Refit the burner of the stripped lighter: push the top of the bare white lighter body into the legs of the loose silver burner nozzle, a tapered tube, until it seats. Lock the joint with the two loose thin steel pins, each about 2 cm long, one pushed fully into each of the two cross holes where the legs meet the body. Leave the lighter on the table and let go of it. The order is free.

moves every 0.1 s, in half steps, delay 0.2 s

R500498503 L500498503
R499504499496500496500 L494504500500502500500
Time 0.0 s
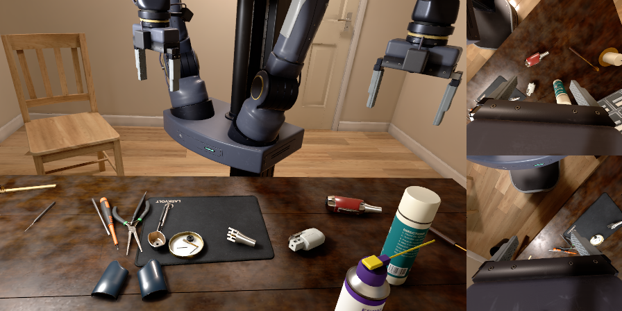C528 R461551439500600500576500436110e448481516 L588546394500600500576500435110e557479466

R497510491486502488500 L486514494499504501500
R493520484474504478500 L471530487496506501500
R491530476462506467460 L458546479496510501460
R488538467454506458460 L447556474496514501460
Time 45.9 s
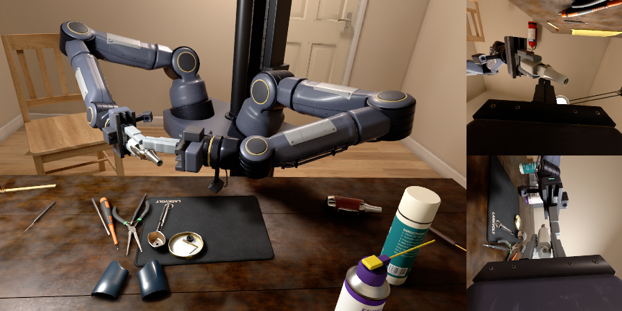C528 R460578404564500423500400500026e386541508 L461571400402501518482500402001e592553412

hold
hold
hold
L513492499
L526486495501500499500
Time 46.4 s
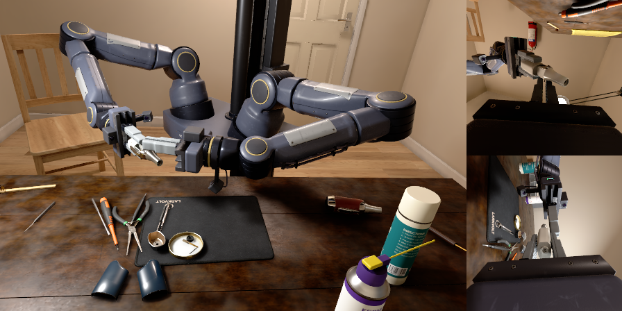C528 R460578404564500423500400500026e386541508 L461571400402500518482500402006e592553412

L531486486506500486500
L530488476513498471500
L528494465521496452500
L525498457527492441500
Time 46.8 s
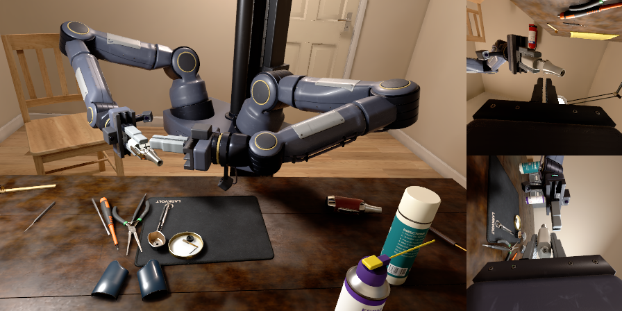C528 R460578404564500423500400500026e386541508 L466569397402506518482504402006e594547415

L523498452527488435500
L525496451527484435500
L526496452524480435500
L528498451524476435500
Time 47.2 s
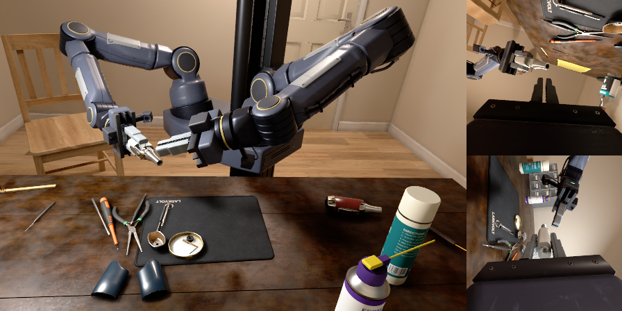C528 R460578404564500423500400500026e386541508 L472569388411543516495527404006e582514422

L529512450520470437500
L532532450517468437500
L532554450512464435500
L532572450510462438500
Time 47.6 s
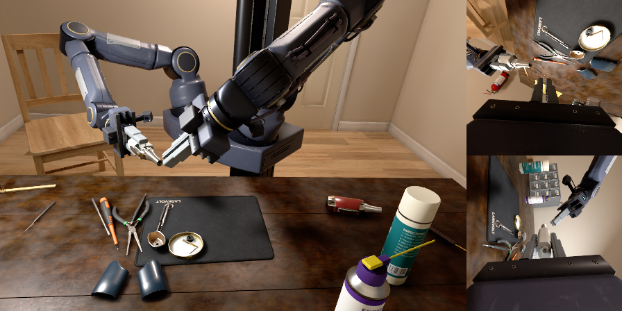C528 R460578404564500423500400500026e386541508 L479572376441580511532536413006e561498426

L533578451505462439500
L535578453501462441500
L529574458498464446500
L523570466497470456500
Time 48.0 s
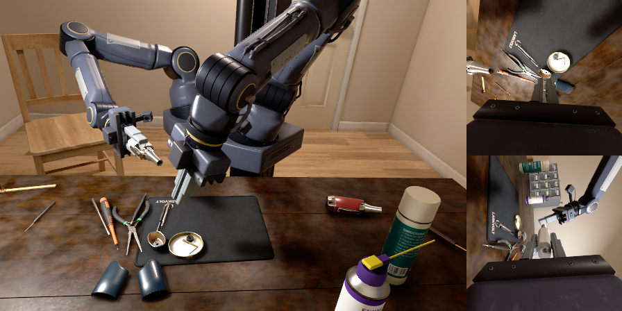C528 R460578404564500423500400500026e386541508 L485585366474596505563521426006e550500420

L514564480496482473500
L507556493497492489500
L503540500
L500524503
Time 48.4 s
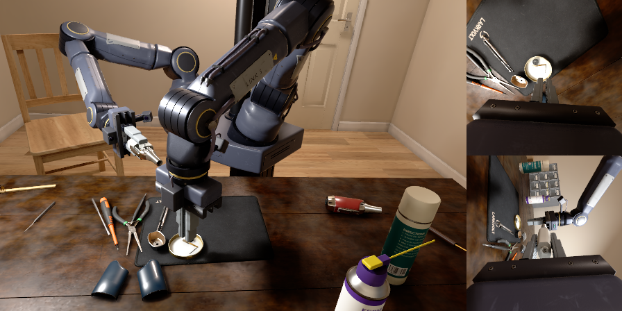C528 R460578404564500423500400500026e386541508 L489600359500600500579500439006e536506412

L500508503500500500500
L500502503
hold
hold
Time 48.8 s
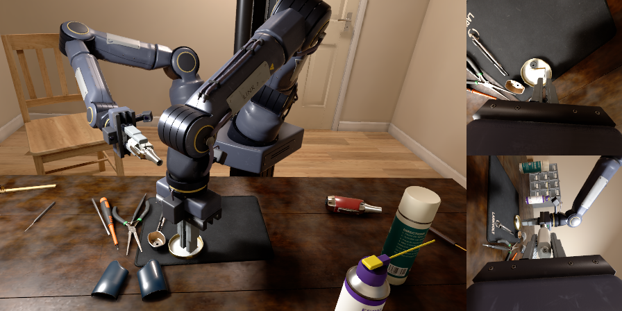C528 R460578404564500423500400500026e386541508 L489604360500600501579500439006e535508411

hold
L500502508499498501500
L498508516499496501500
L498512513499496499500
L500514506
L500512503
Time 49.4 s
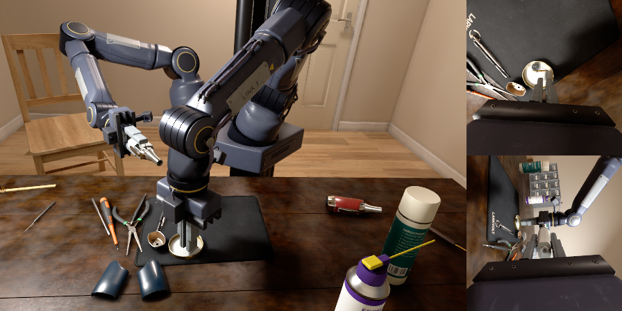C528 R460578404564500423500400500026e386541508 L489606361500600500580500440006e535507411

L501510501
L501508501
L501506501
hold
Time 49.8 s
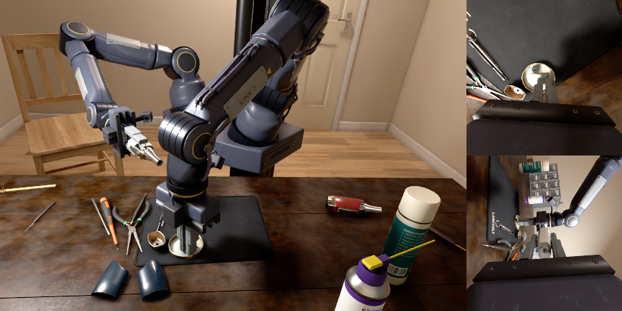C528 R460578404564500423500400500026e386541508 L489608361501600500580499441006e534508411

hold
L497500503
L494500506
L490500507
L490500507
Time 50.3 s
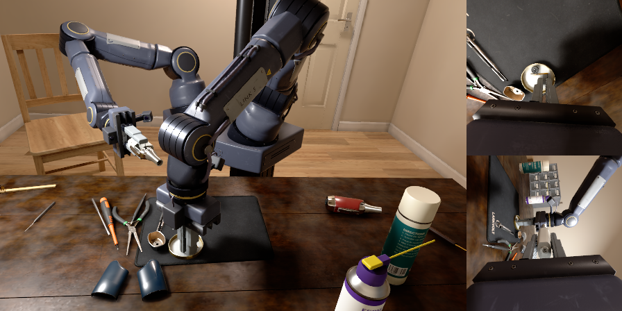C528 R460578404564500423500400500026e386541508 L489608361501600500580499441006e534508410

L490502507
L493500507
L494500506
hold
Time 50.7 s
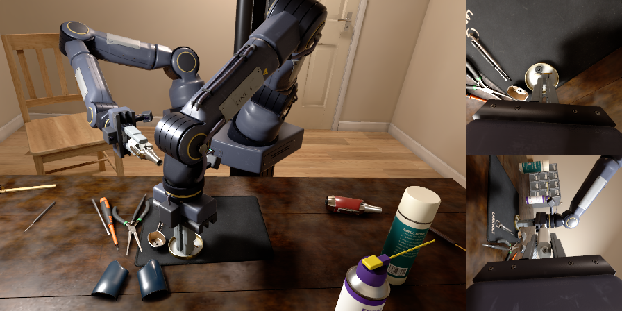C528 R460578404564500423500400500026e386541508 L487608362501600500580499441006e533508411

L499496504
L501492501
L510492496e513504496
L517494489
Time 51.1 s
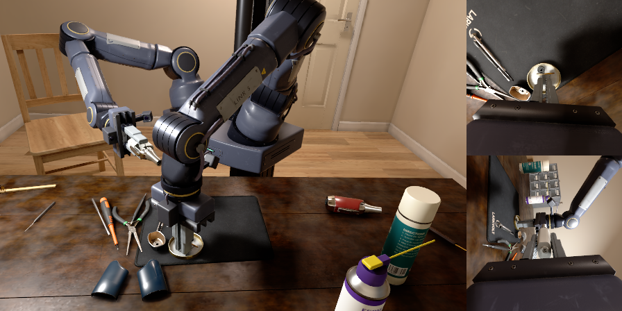C528 R460578404564500423500400500026e386541508 L486608363501600500580499441006e533508411

L514498492
hold
hold
hold
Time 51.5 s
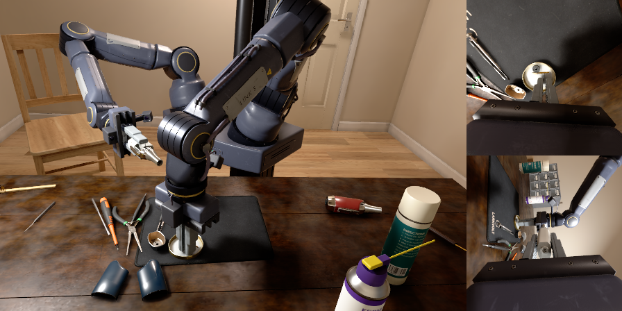C528 R460578404564500423500400500026e386541508 L489608361500600500580500441006e535509410

hold
hold
hold
L499498504
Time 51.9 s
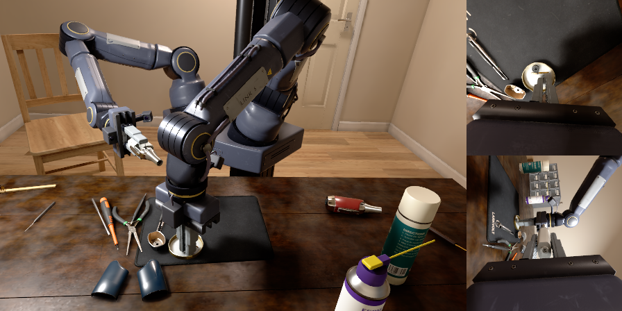C528 R460578404564500423500400500026e386541508 L488608361500600500580499441006e535509410

L499500504500500503500
L499502504
L500506503
L499506501
L499504501
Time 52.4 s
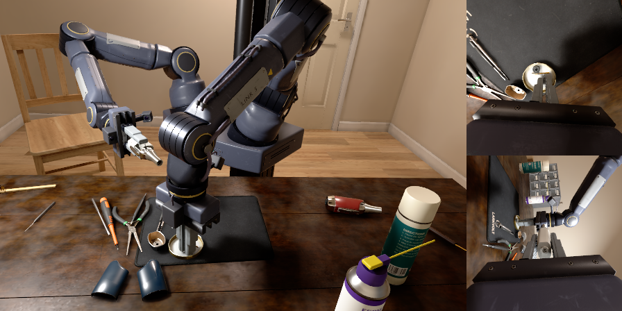C528 R460578404564500423500400500026e386541508 L488608362499600500580501441006e535509410

hold
hold
L501502501500500500497
hold
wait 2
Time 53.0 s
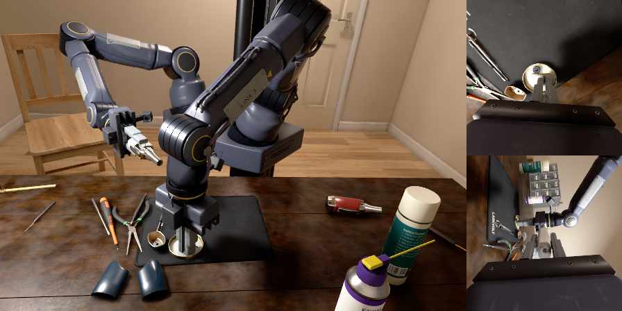C528 R460578404564500423500400500026e386541508 L488609362499600500580500441006e535509410

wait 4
L499500501
L497496500
L497484500
L499470501
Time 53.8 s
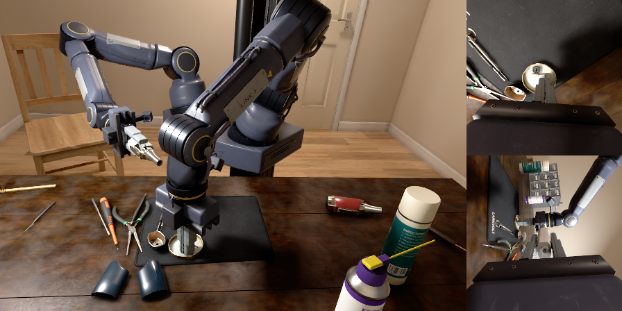C528 R460578404564500423500400500026e386541508 L488609361500600500580500441001e535509410

L497456506501504504500
L496448510501508510500
L491448517501512518500
L487452524502516526500
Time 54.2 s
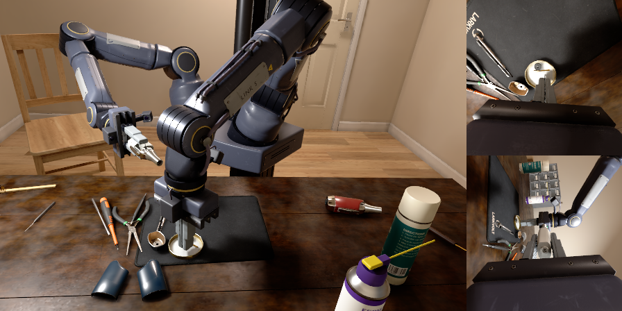C528 R460578404564500423500400500026e386541508 L487602362497600501579502439001e537506412

L485456528502520528500
L485456528501522530500
L485456528501520530500
L485456528501520530500
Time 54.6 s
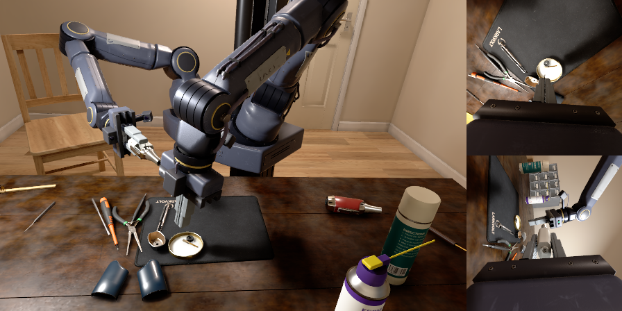C528 R460578404564500423500400500026e386541508 L485594366482598503571515431001e544502416

L485456528498520530500
L484454527498518530500
L484454529497518531500
L485456528497518531500
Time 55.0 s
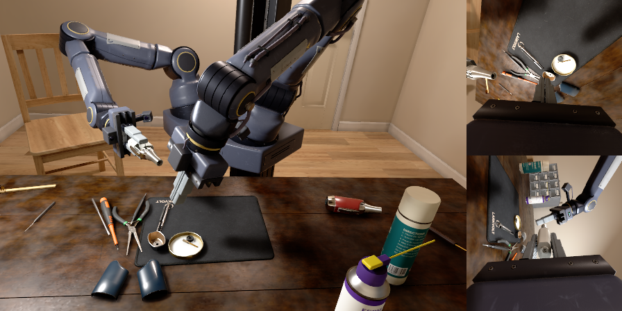C528 R460578404564500423500400500026e386541508 L481583372460591507553529421001e555499422

L485456528494518531500
L485456528494516531500
L485466528492516530500
L485478528492516532500
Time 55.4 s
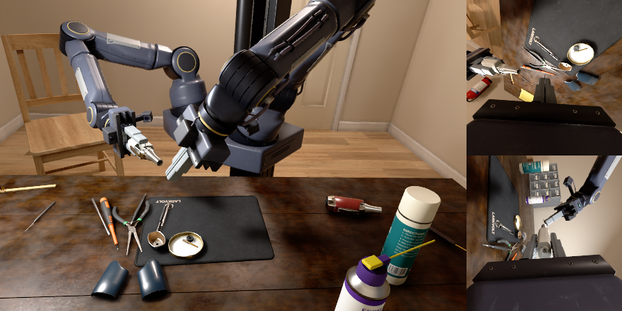C528 R460578404564500423500400500026e386541508 L478574377442581510535536414001e562498426

L485488528492516532500
L488492528491514531500
L488494528490514532500
L487496527488512531500e543538487
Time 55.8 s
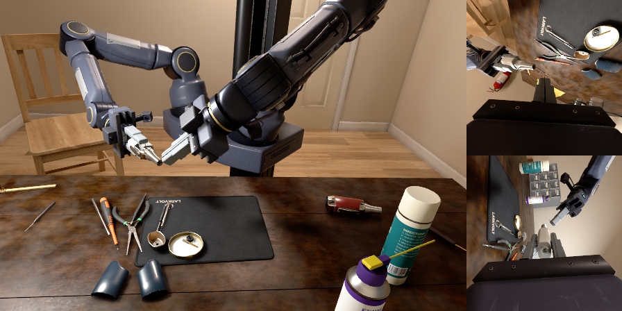C528 R460578404564500423500400500026e386541508 L475570383426566514517537409001e568500427

L487496527488512531500e546544484
L488494528487510532500
L488492528487510532500
L488494528487510532500
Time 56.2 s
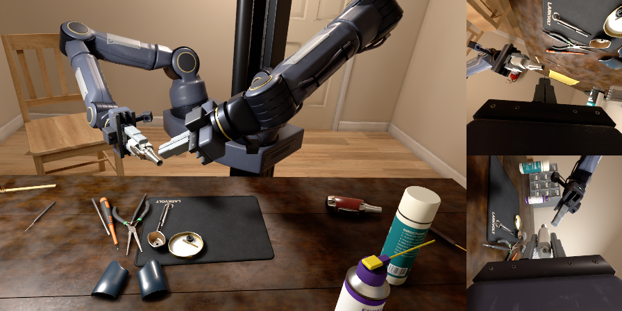C528 R460578404564500423500400500026e386541508 L472570388414549516501531405001e578508425

L488494528487508532500
L490494527487506532500
L490492527487506532500
L491492528487504532500
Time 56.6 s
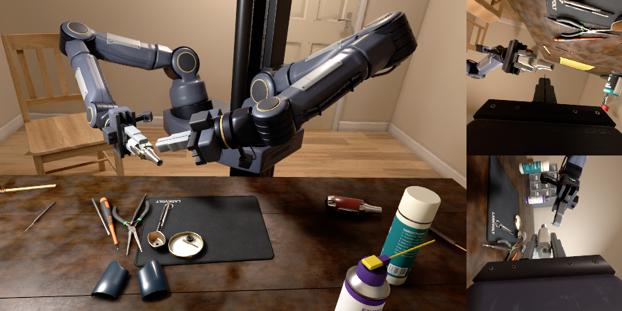C528 R460578404564500423500400500026e386541508 L470568393406530517489521403001e587522421

L491494528485502531500
L491494525485502531500
L487498521488502525500
L486504517491502517500
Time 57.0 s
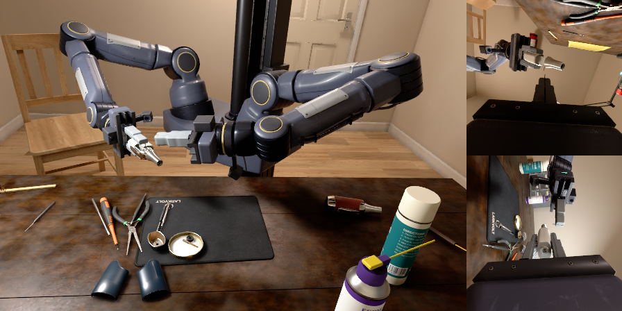C528 R460578404564500423500400500026e386541508 L468567399402509518483507402001e595542418

L481510512
L481514510
L487510507
hold
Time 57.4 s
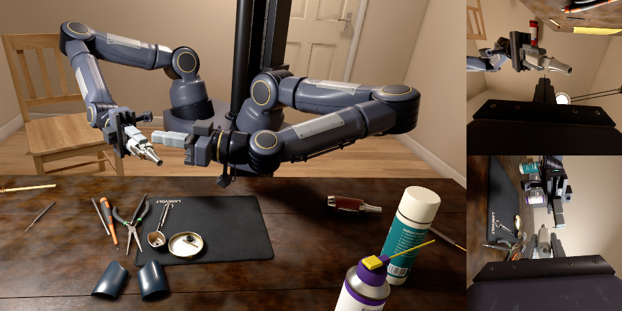C528 R460578404564500423500400500026e386541508 L465569401402500519481500402001e594552415

hold
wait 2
L500498500
L500500500
L499502501
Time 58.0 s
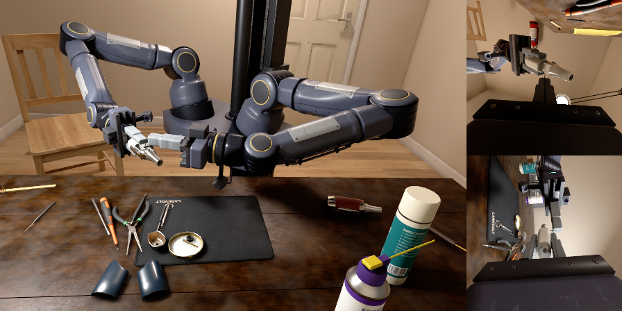C528 R460578404564500423500400500026e386541508 L464570402402500519481500402001e594552414

hold
hold
hold
L500500503
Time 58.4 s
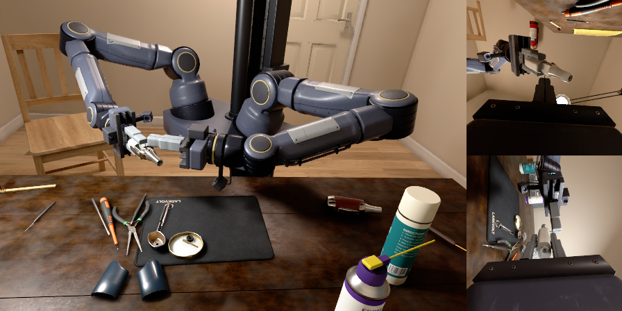C528 R460578404564500423500400500026e386541508 L463570401402500519481500402001e594552414

hold
L500502503
hold
L500502503
L500502503
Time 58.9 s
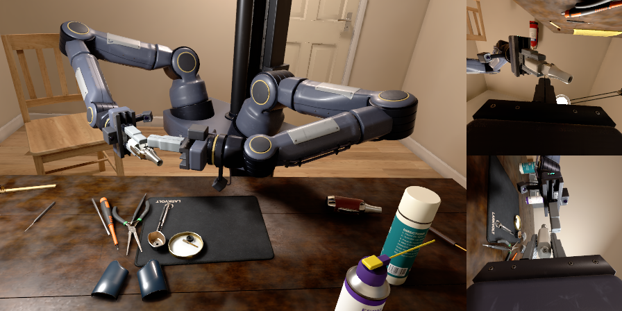C528 R460578404564500423500400500026e386541508 L463571401402500519481500402001e594553414

hold
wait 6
L500500503
L500502503
L500502503
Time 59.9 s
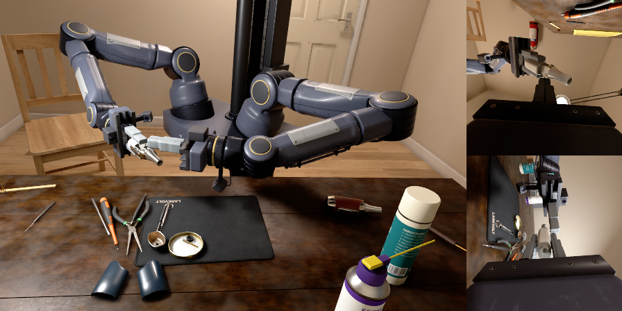C528 R460578404564500423500400500026e386541508 L463571401402500519481500402001e594553414

L500502503
hold
hold
hold
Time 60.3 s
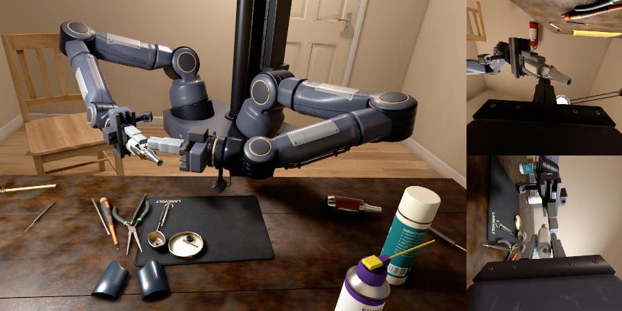C528 R460578404564500423500400500026e386541508 L463572401402500519481500402001e594554414

L500498503500500500508
hold
hold
hold
hold
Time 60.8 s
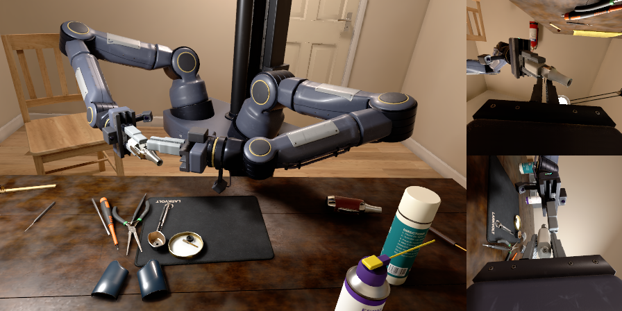C528 R460578404564500423500400500026e386541508 L463572402402500519481500402007e594554414

hold
L510492502
L518484499503498497500
L516478499516496482500
L506478500533496465500
L496476504546492450500
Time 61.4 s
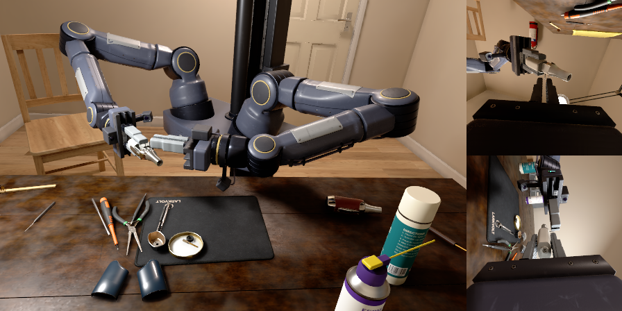C528 R460578404564500423500400500026e386541508 L466570401402504517483506402007e595547416

L491476503553484443500
L490482504555476442500
L493492501556470440497
L496500501552464442500
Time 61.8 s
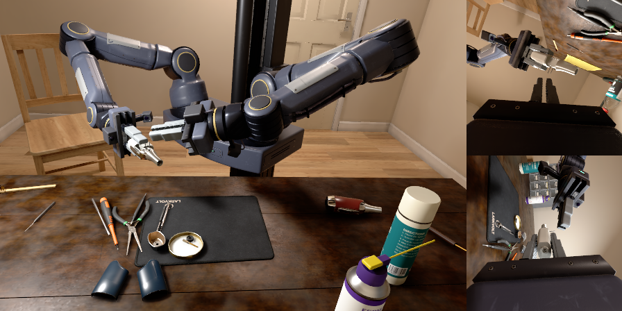C528 R460578404564500423500400500026e386541508 L465566401408535515502544410007e581510425

L497500500546460444500
L497502500541456447500
L499502499536454451500
L500502500532450452500
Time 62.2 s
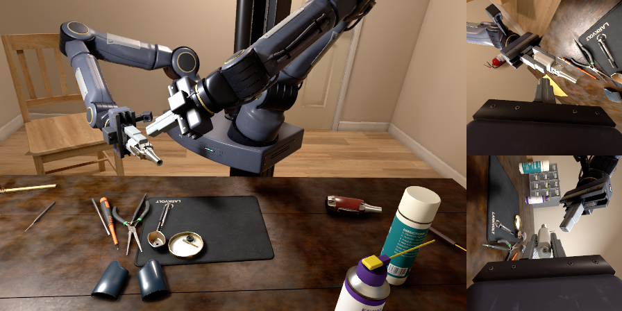C528 R460578404564500423500400500026e386541508 L464566401425566509546561436000e562490438

L500500500529446452500
L499500501526442452500
L500500500522436454500
L501500501516432454500
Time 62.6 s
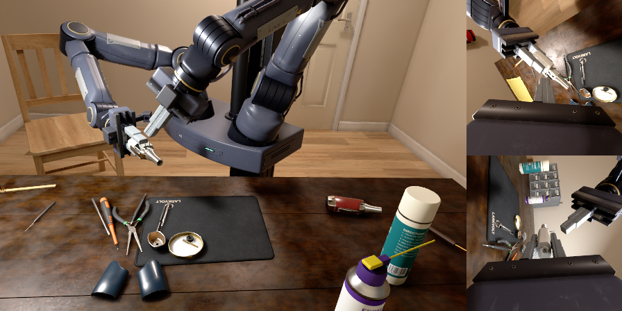C528 R460578404564500423500400500026e386541508 L464567400450586501583549473000e554487440

L501498501511430456500
L501496499505426456500
L501494499498426458500
L501496501492428460500
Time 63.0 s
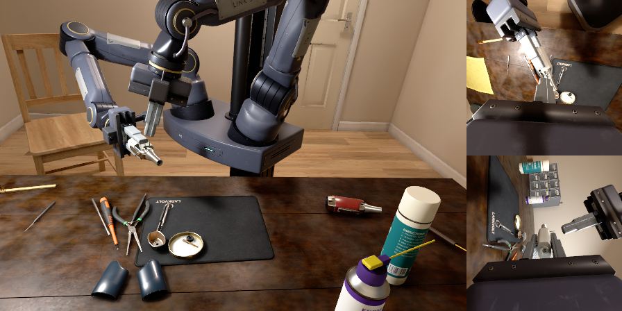C528 R460578404564500423500400500026e386541508 L464566400482598492596519523000e542487437

L501500501489438469500
L501504501490456479500
L504512501493476487500e471510487
L503520503497490494500
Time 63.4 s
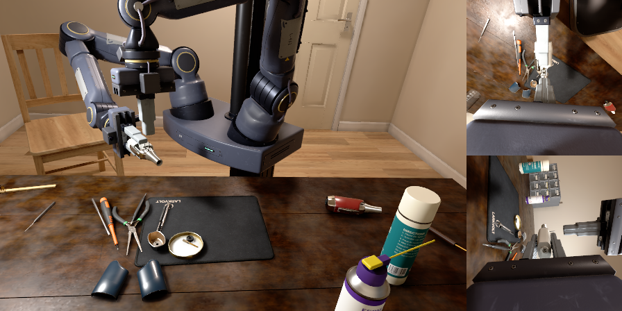C528 R460578404564500423500400500026e386541508 L464566399511598484580501561000e529488435

L501516501
hold
L501500501
hold
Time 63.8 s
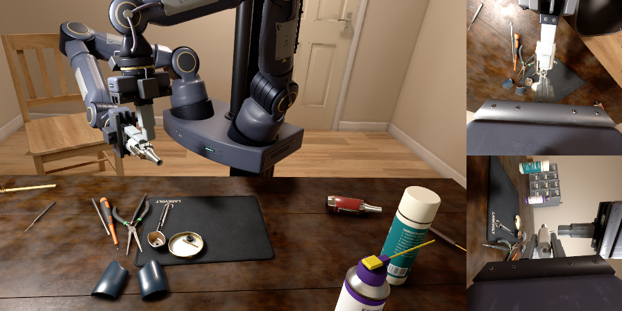C528 R460578404564500423500400500026e386541508 L464569400514598484577500564000e527489433

hold
hold
hold
L503498500
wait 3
L500504503
L500510503
L500512503
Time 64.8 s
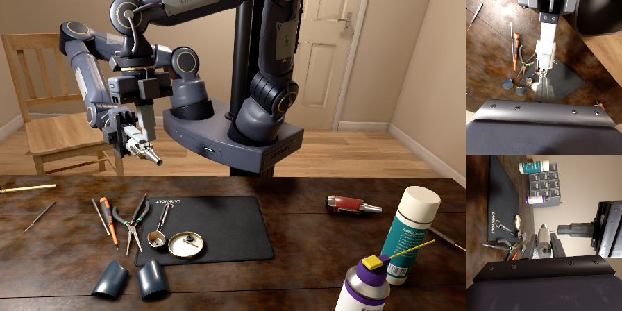C528 R460578404564500423500400500026e386541508 L464569399514598484577500564000e527489433

L501510501
L501510501
L501512501
L501514501
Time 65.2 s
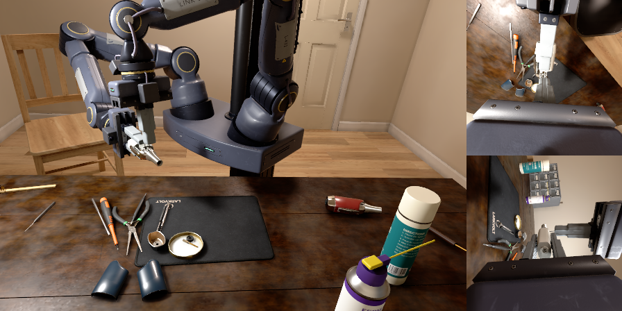C528 R460578404564500423500400500026e386540508 L464572399514598484577500564000e527489433

L501514501
L501514501
L501514501
L501514501
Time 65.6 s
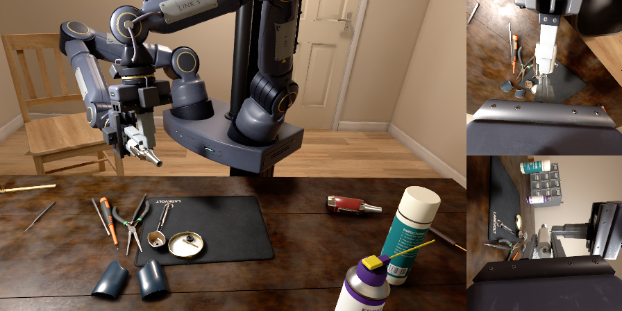C528 R460578404564501423501400499026e386540508 L464574399514598484577500564000e526490432

L501514501
L501514501
L501514501
L504514501
